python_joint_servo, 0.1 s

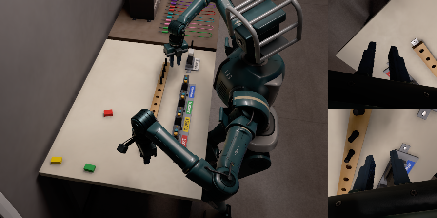R joints 128 53 -125 124 -73 76 -62, 367 -217 978, -1 0 -100, -83 -56 1, 27. L joints 111 80 -91 107 -81 107 -116, 382 410 1055, 1 0 -100, 58 -82 1, 23. Torso joints 367. Base. Camera 217 989 1995, 11 -65 -75, -98 -18 1
right.servo_j([2.226, 0.927, -2.177, 2.163, -1.272, 1.321, -1.081])
right.gripper.move(0.027)
left.servo_j([1.942, 1.391, -1.591, 1.870, -1.405, 1.866, -2.023])
left.gripper.move(0.023)
torso.move(0.367)
base.move(0.000, 0.000, 0.000)

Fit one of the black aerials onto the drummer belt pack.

right.servo_j([2.151, 1.020, -2.168, 2.015, -1.333, 1.376, -1.601])
left.servo_j([1.941, 1.392, -1.591, 1.870, -1.407, 1.865, -2.024])
